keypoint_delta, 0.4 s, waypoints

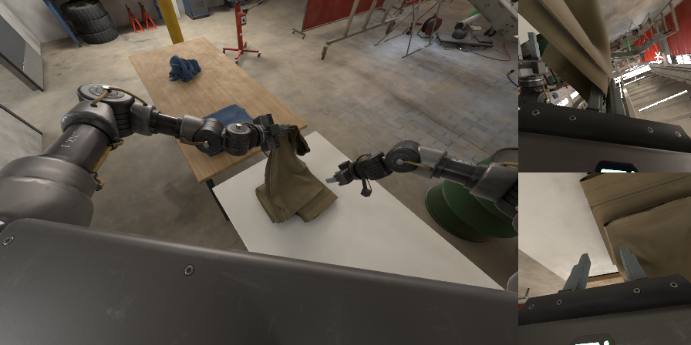R 323 647 382, -24 91 34, -82 0 -58, 49. L 99 439 459, 78 32 54, -29 -58 76, 6. Base. Head 8 58. Camera 778, 0 85 53, 100 0 0

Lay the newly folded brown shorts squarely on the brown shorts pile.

R528478463469451564449451550 L500500500500502496498497503 B500500500
